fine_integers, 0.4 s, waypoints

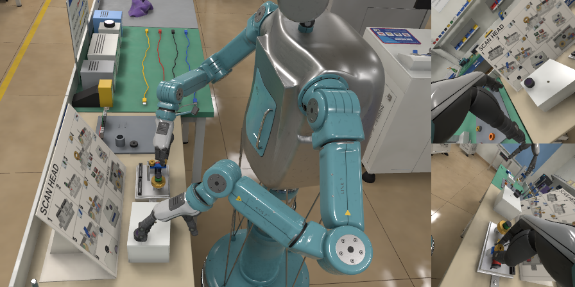R 397 -63 871, -1 0 -100, 40 92 0, 7, tips 15 30 124, 15 61 125, 6 44 64. L 414 317 987, 1 0 -100, -100 6 -1, 96, tips 15 12 123, 21 -106 124, 4 -107 125. Base. Camera 478 917 1775, -19 -74 -64, -98 17 9
39662,-6261,87110,-6405,-30691,-2,708,1511,3040,12434,1549,6069,12524,630,4428,6357,41397,31669,98688,-21504,22810,-46,9600,1516,1233,12298,2121,-10564,12425,433,-10699,12478,0,0,0

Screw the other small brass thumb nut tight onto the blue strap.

39643,-6237,86549,-6404,-30722,48,0,1607,3855,12239,1652,5349,12318,622,4429,6344,41391,31665,98691,-21504,22809,-47,9600,1516,1193,12311,2122,-10561,12426,439,-10690,12482,-5,-1,1
